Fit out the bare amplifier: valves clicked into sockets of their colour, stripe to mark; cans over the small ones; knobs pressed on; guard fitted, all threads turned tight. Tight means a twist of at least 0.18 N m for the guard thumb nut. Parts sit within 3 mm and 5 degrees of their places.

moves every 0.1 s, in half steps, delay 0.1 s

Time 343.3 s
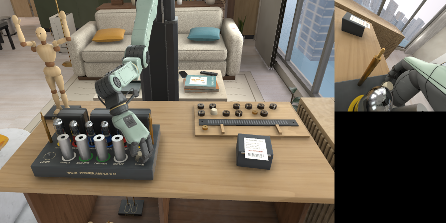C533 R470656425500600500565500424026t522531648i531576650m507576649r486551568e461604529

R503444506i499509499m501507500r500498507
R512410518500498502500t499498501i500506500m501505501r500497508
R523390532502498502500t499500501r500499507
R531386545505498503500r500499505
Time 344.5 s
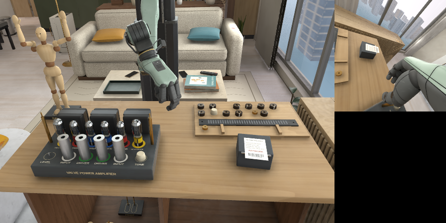C533 R497622458498600500563501422039t520527649i531585650m508585650r487548580e475620543

R588538597502506500500
R586542597502506500500
R586544595502506498500
R583550594502506498500
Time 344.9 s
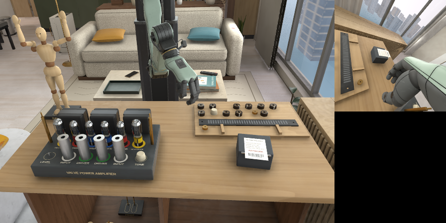C533 R516629479499600500559501419039t520527649i531585650m508585650r487548580e484632561

R579554593502506500500
R578560589500506500500
R578566585500506498500
R573574582502504498500
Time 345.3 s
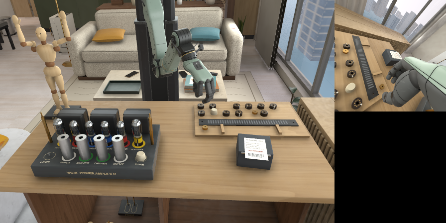C533 R534641499499600500554500416039t520527649i531585650m508585650r487548580e488640581

R563576573502504498500
R544570550
R526558528
R511532512
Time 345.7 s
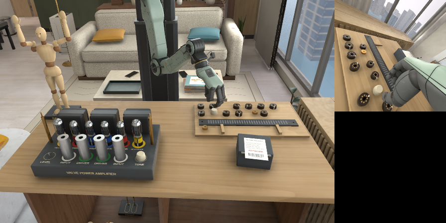C533 R548657514500600500551500414039t520527649i531585650m508585650r487548580e485643597

R503510504
hold
R498500500500500500500
R498502500
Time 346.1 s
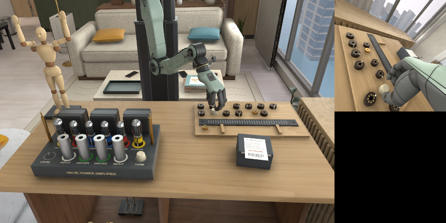C533 R549661516500600500552500414039t520527649i531585650m508585650r487548580e483644599

R500512498
R502524498
R502528500
R500528500t500502500i500498500m500499500
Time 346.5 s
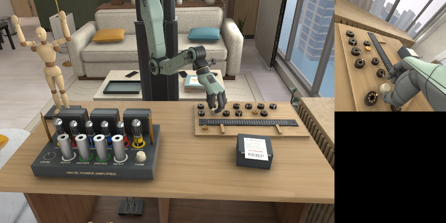C533 R549665515500600500552500414039t520527649i531585650m508585650r487548580e483644600

R500520500t500506500i500494500m500495500
R498512500
R500506500t500505500i500494500m500495500
R500502500t500505500i500494500m500495500
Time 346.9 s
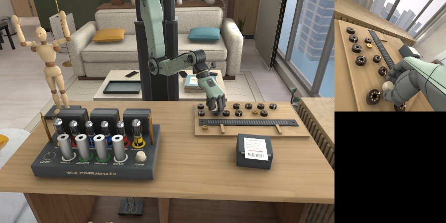C533 R549669515500600500552500414028t520532649i531580650m508580650r487548580e481644602

Rt500501500i500494500m500495500
Rt500507498i499496499m500498499
Rt502523493i498491496m500492496r500501497
Rt504537486i497484494m499486493r500500496
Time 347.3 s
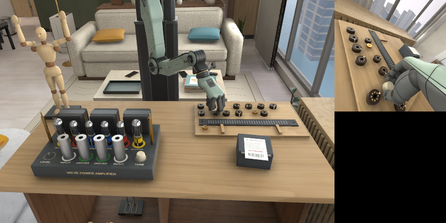C533 R549669515500600500552500414024t519534649i531576650m508577650r487548580e481644602

R500496500t505539484i497481493m499483492
R498480498i497480493m499482492r500500497
R491458496500502500500m499481492r500500497
R475432487500506500500r500500497
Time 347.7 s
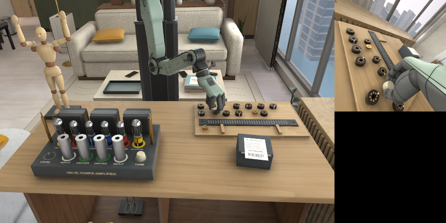C533 R549666515500600500551500414021t520537648i531576650m508578649r487549575e482644601

R455410476500510500500r500501497
R434402466500514502500r500501497
R421406458502516502500
R407418451502518502500r500501497
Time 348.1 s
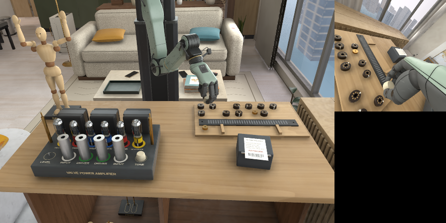C533 R537647510500600500544500410021t520537648i531576650m507577650r487550571e485643594

R398430446500520502500
R391442444500522502500
R387456442500522502500t504537485r500501499
R384468439500522502500
